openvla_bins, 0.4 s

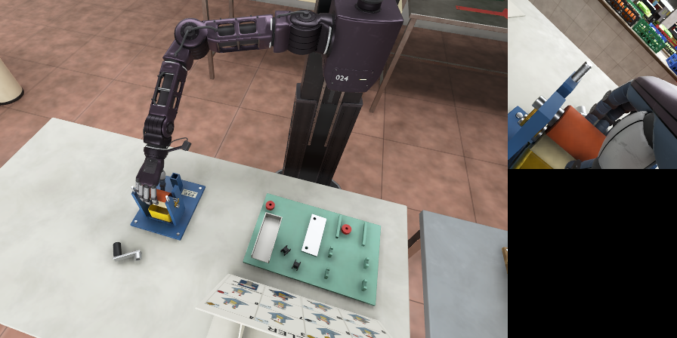R -277 76 862, -5 73 68, -23 66 -72, 36, tips 13 15 105, 18 64 106, 4 64 105, -11 64 102, -23 63 92. Base. Camera 860, 3 -60 -80

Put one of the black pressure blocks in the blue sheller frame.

134 113 102 129 124 124 134 128 130 127 128 127 128 128 127 128 128 128 128 128 129 128 128 128 128
